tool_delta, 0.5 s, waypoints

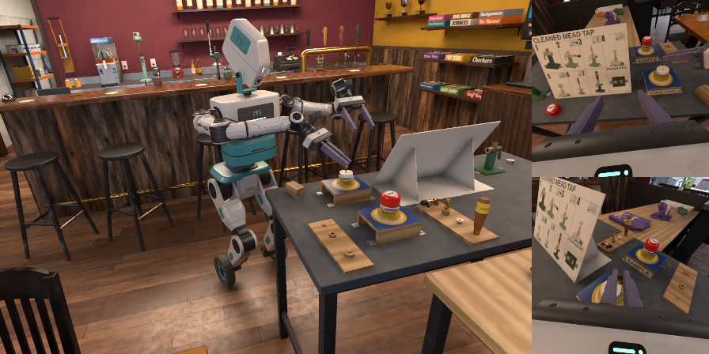R 275 466 1137, 67 51 -54, -62 0 -78, 12. L 406 407 1395, 26 58 -78, -95 0 -31, 80. Base. Camera 618, -2 41 91, 100 6 0

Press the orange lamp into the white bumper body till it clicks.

R488484500501500500488 L500500500500500500500 B500500500
